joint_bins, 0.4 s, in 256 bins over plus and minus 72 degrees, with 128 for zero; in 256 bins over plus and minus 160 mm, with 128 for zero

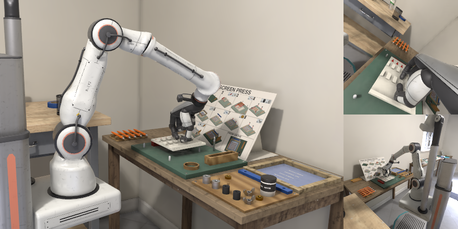R joints 20 12 107 13 89 -142, 519 -27 53, -1 3 -100, 17 99 3, 7, tips 24 46 155, 25 84 158, 9 64 89, -15 61 79, -31 59 72. Torso joints 351. Base. Camera -464 -1100 455, 64 74 -20, 76 -65 3

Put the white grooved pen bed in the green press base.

127 132 125 125 130 131 0 128 128 128 128 128 128 128 128 128 128 128 128 128 128 128 128 128 128 128
